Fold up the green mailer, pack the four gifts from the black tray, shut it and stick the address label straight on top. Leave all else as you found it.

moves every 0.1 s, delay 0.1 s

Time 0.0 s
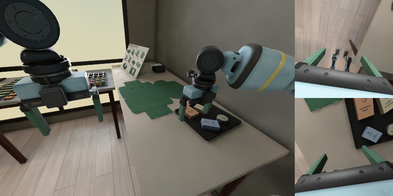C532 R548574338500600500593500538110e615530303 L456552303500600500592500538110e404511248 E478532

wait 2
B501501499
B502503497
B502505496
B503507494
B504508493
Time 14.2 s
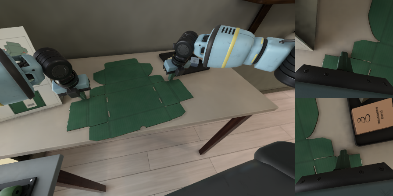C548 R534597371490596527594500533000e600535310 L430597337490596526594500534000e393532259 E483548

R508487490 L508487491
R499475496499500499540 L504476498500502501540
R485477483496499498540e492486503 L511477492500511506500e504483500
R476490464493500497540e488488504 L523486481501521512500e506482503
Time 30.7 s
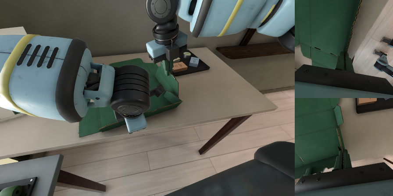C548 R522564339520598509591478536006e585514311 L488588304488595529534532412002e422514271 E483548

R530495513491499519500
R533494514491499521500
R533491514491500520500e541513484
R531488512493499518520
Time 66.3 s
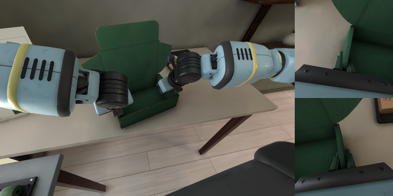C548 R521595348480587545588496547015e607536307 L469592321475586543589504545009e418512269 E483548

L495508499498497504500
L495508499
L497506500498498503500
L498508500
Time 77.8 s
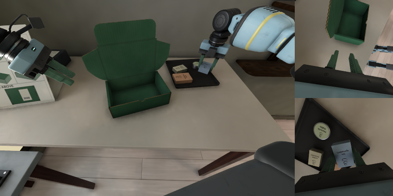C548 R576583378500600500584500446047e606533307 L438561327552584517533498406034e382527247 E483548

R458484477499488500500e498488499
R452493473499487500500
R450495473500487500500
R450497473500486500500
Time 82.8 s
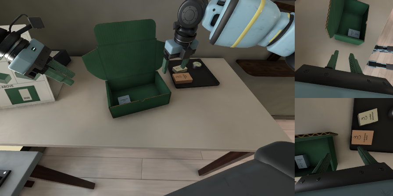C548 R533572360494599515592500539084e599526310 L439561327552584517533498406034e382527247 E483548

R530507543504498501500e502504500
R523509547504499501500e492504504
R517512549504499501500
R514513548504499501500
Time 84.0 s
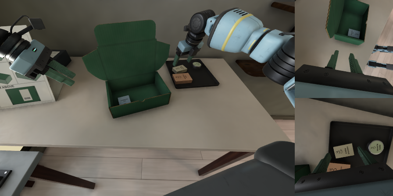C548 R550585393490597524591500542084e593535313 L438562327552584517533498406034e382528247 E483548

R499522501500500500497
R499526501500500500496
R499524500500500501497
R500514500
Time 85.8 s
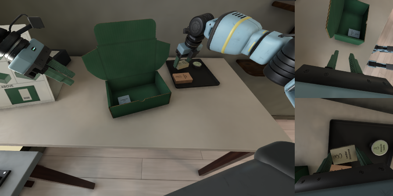C548 R549585392489596524591500542069e594534312 L439561327552584516533498406034e382527247 E483548

R488480456e526487488
R481489451499502500500
R473493453
R464497461499501500500
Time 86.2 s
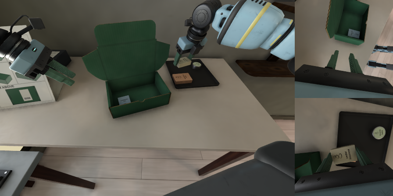C548 R544575376490596524592499540069e603530308 L438562327552584517533498406034e382528247 E483548

R457498470499501500500e484495507
R451500477499502500500e474493510
R449500481e466493512
R448500483500501501500
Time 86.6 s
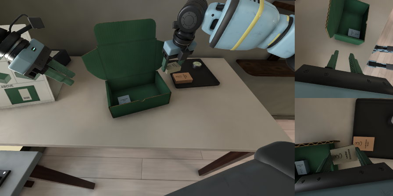C548 R526573361491597524592500538069e598527310 L439561327552584516533498406034e382527247 E483548

R449502483500501501500
R449501484500501500500
R449501484500502500500e457495506
R448501483
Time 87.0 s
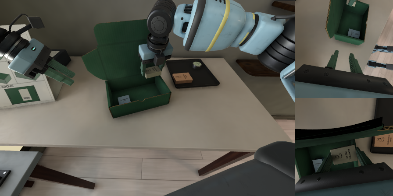C548 R504573354491597524593500537069e581526314 L439561327552584516533498406034e382527247 E483548

R449502483500501500500
R452507484500501500500
R457513487
R473526492e476510499
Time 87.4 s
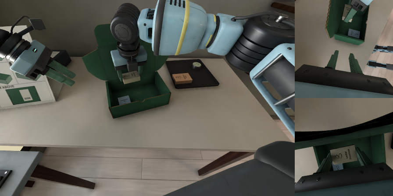C548 R482576347492597524594500534069e561526316 L438562327552584516533498406034e382528247 E483548

R490537497e491514501
R500537500
R501530501
R500523500
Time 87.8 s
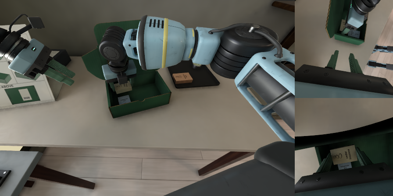C548 R475588345491597524594500534069e555531315 L439561327552584516533498406034e382527247 E483548

R500517500
R500509500
R500503500500501500500
hold
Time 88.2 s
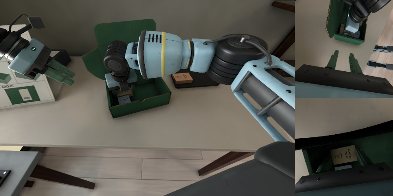C548 R475596345491597524594500534069e555535316 L439561327552584517533498406034e382527247 E483548

hold
R500500500500500500509
hold
hold
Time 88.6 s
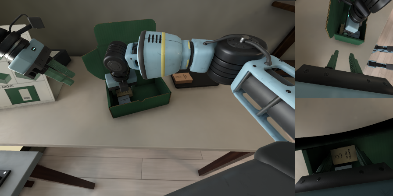C548 R475596345491597524594500533074e555535316 L439561327552584517533498406034e382527247 E483548

hold
R501499501
R501491500
R500480500
R499468500
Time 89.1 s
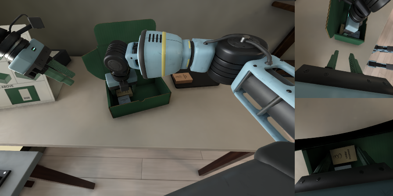C548 R475595345491597524594500533078e555535316 L439561327552584516533498406034e382527247 E483548

R501461500e501478498
R510458503e510475498
R521462506501500500497
R536477511502501501500
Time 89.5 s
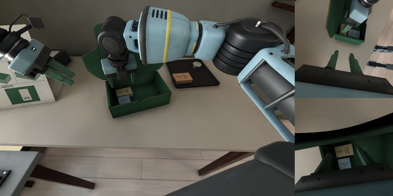C548 R477579346491597525594500534078e557526315 L439561327552584517533498406034e383527247 E483548

R548491516502501501497
R553499518502501501500e549502499
R554500517503501500497e550500495
R554499517503501500500e546501493
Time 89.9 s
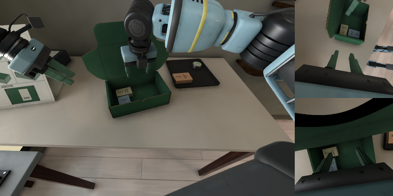C548 R495572352490596528595500532072e574524315 L439561327552584517533498406034e382527247 E483548

R553499518502501501497e544504491
R552500520502501501500e541505489
R552501522503501501500e539505487
R550502525503501500500e534507487
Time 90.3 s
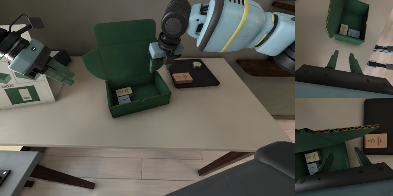C548 R518572359489594532595500531066e594526311 L439561327552584517533498406034e382527247 E483548

R549503527503501500500e528506488
R547504529503502501500
R545504531
R543505533502501501500
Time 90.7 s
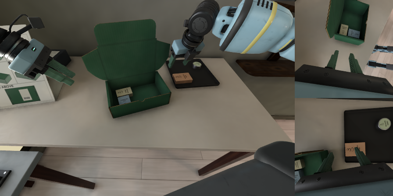C548 R540574371489593536596500529066e608529306 L439561327552584517533498406034e382527247 E483548

R542505536503501501500
R541507537503501500500e503504499
R540507538503501500500e498503502
R539507538504501501500e496506504
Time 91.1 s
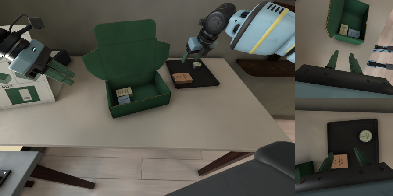C548 R558576386488591539596500528066e611532304 L438561327552584517533498406034e382527247 E483548

R537508536503501501500e493507504
R529515528502501501500e491507506
R518518519502501500500
R508514509
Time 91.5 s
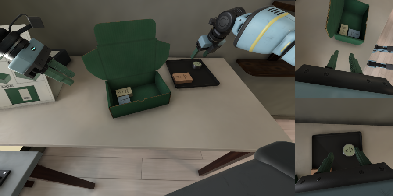C548 R574580401488590543596501527066e608534306 L439561327552584517533498406034e382527247 E483548

R503505503
hold
hold
R500511500500500500497
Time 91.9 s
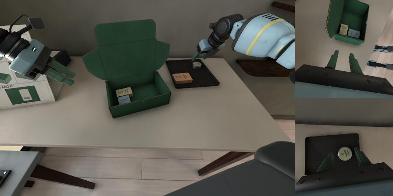C548 R576584403488589544596500526066e607536307 L438561327552584517533498406034e382528247 E483548

R501523500500500500496
R501528500
R500524500500500500497
R499514500
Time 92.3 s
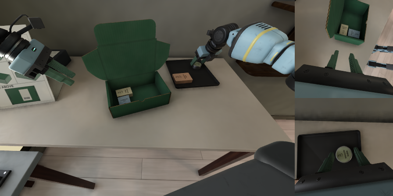C548 R576593403488589543596500526058e607539306 L438561327552584516533498406034e382528247 E483548

R500505500500500500497
R500500500
R500500500500500500497
hold
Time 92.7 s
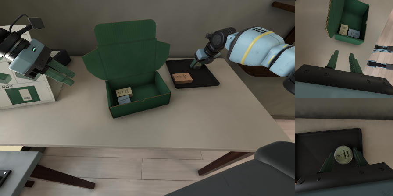C548 R576596403488589543596500526052e607541307 L439561327552584517533498406034e382528247 E483548

R500500500500500500497
hold
hold
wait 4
R500485500
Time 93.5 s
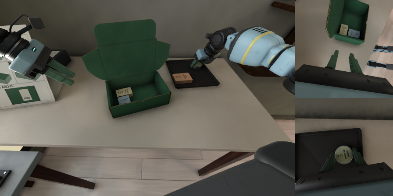C548 R576596403488589543596500526051e607541307 L439561327552584517533498406034e382528247 E483548

R499470499
R495459492
R491459483e513480491
R483470470500499500500
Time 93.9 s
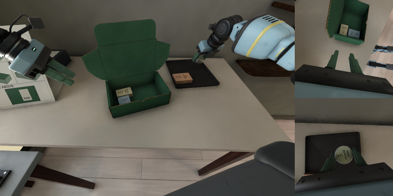C548 R575582401488589544596500526051e609537306 L439561327552584516533498406034e382527247 E483548

R475485459
R472493454499499500500
R471495452499499500500
R470495453499498500500
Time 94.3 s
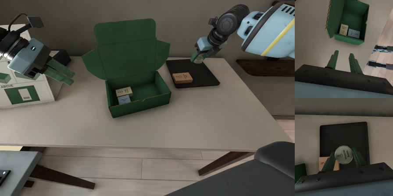C548 R565575383488589543596499528051e617532300 L439561327552584516533498406034e382527247 E483548

R469495454e507495494
R465496457e500493499
R460497462499499500500e492494506
R454498469498498500500e483493513
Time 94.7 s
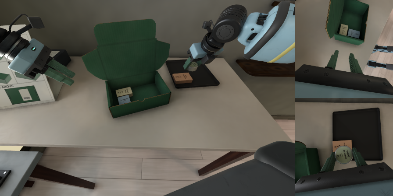C548 R550573365487589543596499529051e621531297 L438561327552584517533498406034e382528247 E483548

R451499476498498500500
R448499484499498500500
R447501491
R446501496499499500500
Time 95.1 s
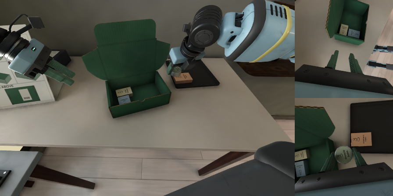C548 R529573355487590541595500532051e610528304 L439561327552584517533498406034e382527247 E483548

R446502498499498500500e454493519
R449507499
R455513499500499500500
R472527499
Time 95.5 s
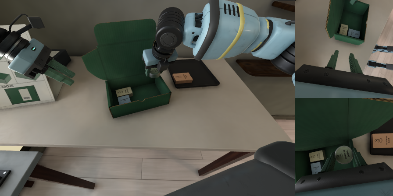C548 R507575354486591540594500533051e591526312 L439561327552584517533498406034e382527247 E483548

R490537500
R499538501
R500530500e500513501
R500523500e501507500
